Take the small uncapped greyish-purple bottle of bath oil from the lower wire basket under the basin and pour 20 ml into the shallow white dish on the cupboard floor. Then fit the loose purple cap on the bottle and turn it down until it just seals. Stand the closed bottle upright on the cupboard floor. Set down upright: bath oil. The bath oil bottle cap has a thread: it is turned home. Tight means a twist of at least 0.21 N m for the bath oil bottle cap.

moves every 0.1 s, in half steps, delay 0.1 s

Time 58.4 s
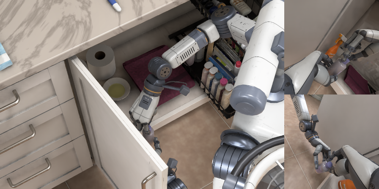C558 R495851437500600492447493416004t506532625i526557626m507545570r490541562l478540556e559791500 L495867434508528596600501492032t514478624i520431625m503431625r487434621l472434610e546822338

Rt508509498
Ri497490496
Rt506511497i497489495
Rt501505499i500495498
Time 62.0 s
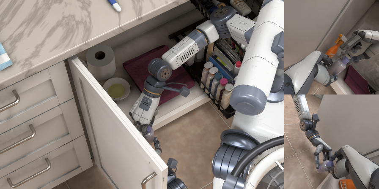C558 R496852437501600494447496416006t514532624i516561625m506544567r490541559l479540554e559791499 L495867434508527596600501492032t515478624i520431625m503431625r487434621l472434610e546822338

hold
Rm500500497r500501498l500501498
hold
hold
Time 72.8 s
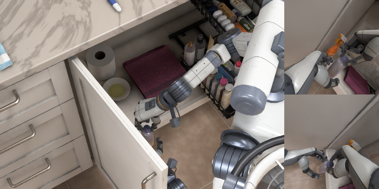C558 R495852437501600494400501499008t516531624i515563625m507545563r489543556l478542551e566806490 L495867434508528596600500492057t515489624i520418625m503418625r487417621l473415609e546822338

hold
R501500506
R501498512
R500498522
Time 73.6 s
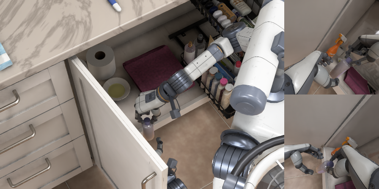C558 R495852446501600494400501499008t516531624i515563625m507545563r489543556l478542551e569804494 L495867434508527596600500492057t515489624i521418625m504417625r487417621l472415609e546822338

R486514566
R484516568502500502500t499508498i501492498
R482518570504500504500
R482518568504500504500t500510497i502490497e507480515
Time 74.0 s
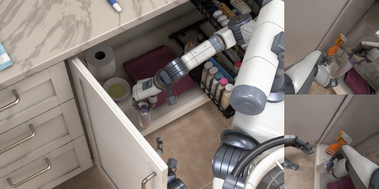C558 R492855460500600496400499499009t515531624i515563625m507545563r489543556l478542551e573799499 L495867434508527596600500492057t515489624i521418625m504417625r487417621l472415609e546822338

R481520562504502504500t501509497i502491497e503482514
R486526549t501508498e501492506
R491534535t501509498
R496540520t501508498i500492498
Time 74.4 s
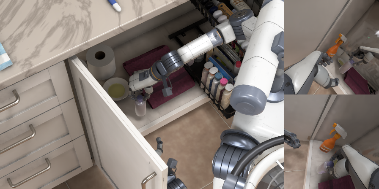C558 R489859471498600498400498500008t515531624i516563625m507545563r489543556l478542551e574796501 L495867434508527596600500492057t515489624i521418625m504417625r487417621l472415609e546822338

R499540506
R500528500
R500518500
R500508500
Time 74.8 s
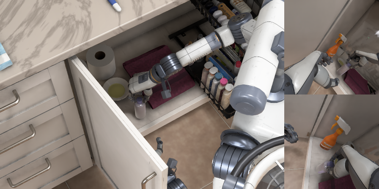C558 R488867474498600498400498500009t515531624i515563625m507545562r489543556l478542551e574799500 L495867434508527596600500492057t515489624i521418625m504417625r487417621l472415609e546822338

hold
hold
hold
R500500500
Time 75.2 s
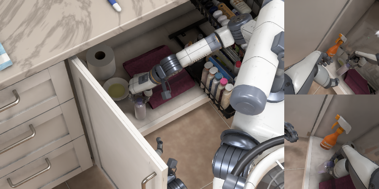C558 R488868474498600498400498500009t515531624i515563625m507545562r489543556l478542551e574799499 L495867434508527596600500492057t515489624i521418625m504417625r487417621l472415609e546822338

R500502500
R500508500
R500510500
R500512500
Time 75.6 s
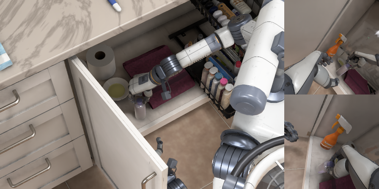C558 R488869474497600498400497500009t515531624i515563625m507545562r489543556l478542551e574799499 L495867434508527596600500492057t515489624i521418625m504417625r487417621l472415609e546822338

R500510500
R500512500
R500512500
R502500500t501509498i502491498
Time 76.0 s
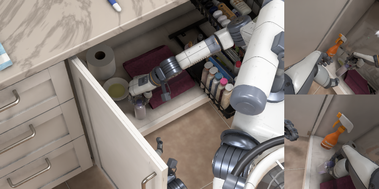C558 R488871474497600498400497500008t515531624i515563625m507545562r489543556l478542551e573800498 L495867434508527596600500492057t515489624i521418625m504417625r487417621l472415609e546822338

Ri502490497
R500500502t501510497
hold
Ri501491497
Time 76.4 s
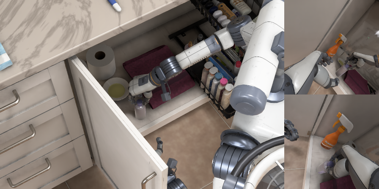C558 R488871474497600498400497500008t515531624i516562625m507545562r489543556l478542551e573800498 L495867434508527596600500492057t515489624i521418625m504417625r487417621l472415609e546822338

hold
Rt501508498i501493498
Rt500502500i500497500
Rt500499500i500501500
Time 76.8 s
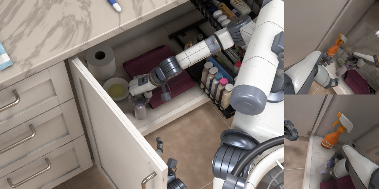C558 R488871474497600498400497500008t515531624i516563625m507545562r489543556l478542551e573800498 L495867434508527596600500492057t515489624i521418625m504417625r487417621l472415609e546822338

Rt500497500i500503500
Rt500495500i500505500
Rt500488500i500512500m500499505r500500503l501498502
Rt500490500i500509500m500498507r500499504l500499503
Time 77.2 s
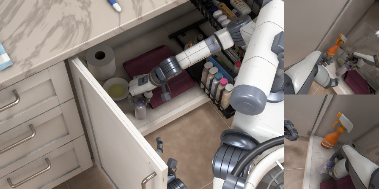C558 R488871474498600498400498500015t515526624i516567625m507545563r489543556l478542551e573800498 L495867434508527596600500492057t515489624i521418625m504417625r487417621l472415609e546822338

Rt500494500m500498507r500498507l501498506
Rm499500506r500499504
Ri499501500m499500505r500501503l500500503
Rr500500502l500500502
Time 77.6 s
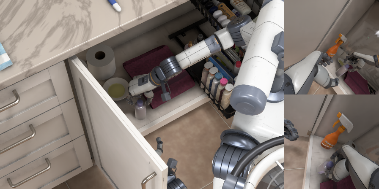C558 R488871474498600498400497500026t515518624i516575625m506543572r490541563l479539557e573800498 L495867434508527596600500492057t515489624i521418625m504417625r487417621l472415609e546822338

Rr500500502
hold
Rr500499501l501500501
Rr500499501
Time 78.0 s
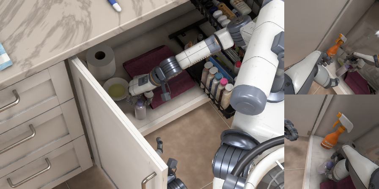C558 R488871474497600498400497500026t515518624i515576625m506543574r490541565l478539559e573800498 L495867434508527596600500492057t515489624i521418625m504417625r487417621l472415609e546822338

hold
Rr500500501
R502498500
R502488500
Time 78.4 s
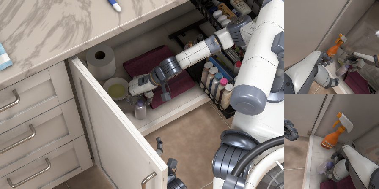C558 R488871474497600498400497500026t515518624i515576625m506543574r490540566l479539559e573800498 L495867434508527596600500492057t515489624i521418625m504417625r487417621l472415609e546822338

R502474500
R512456497
R526446494
R545452490
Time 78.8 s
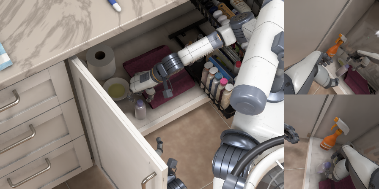C558 R490864473497600498400497500026t515518624i515576625m506543574r490541566l479539559e575798500 L495867434508527596600500492057t515489624i521418625m504417625r487417621l472415609e546822338

R561464485
R553476485
R533486491
R516494497
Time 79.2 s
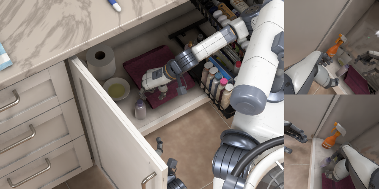C558 R501856470497600498400497500026t515518624i515576625m506543574r490541566l479539559e584794504 L495867434508527596600500492057t515489624i521418625m504417625r487417621l472415609e546822338

hold
hold
hold
hold
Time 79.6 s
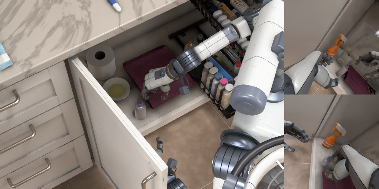C558 R502856470497600498400497500026t515518624i515576625m506543574r490541566l479539559e586793504 L495867434508527596600500492057t515489624i521418625m504417625r487417621l472415609e546822338

hold
hold
hold
hold
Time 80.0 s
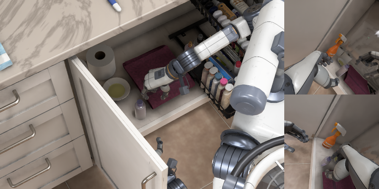C558 R502856470498600498400498500026t515518624i515576625m506543574r490541566l479539559e586793504 L495867434508527596600500492057t515489624i521418625m504417625r487417621l472415609e546822338

hold
hold
hold
hold
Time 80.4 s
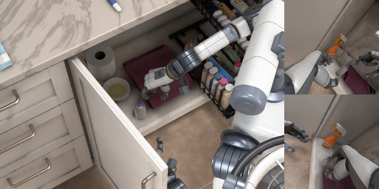C558 R502856470498600498400498500026t515518624i515576625m506543574r490541566l479539559e586793504 L495867434508527596600500492057t515489624i521418625m504417625r487417621l472415609e546822338

hold
hold
hold
hold
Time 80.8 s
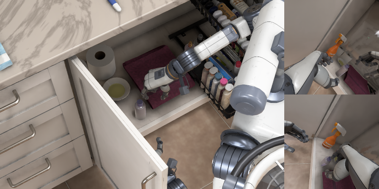C558 R502856470498600498400498500026t515518624i515576625m506543574r490541566l479539559e586793504 L495867434508527596600500492057t515489624i521418625m504417625r487417621l472415609e546822338

done
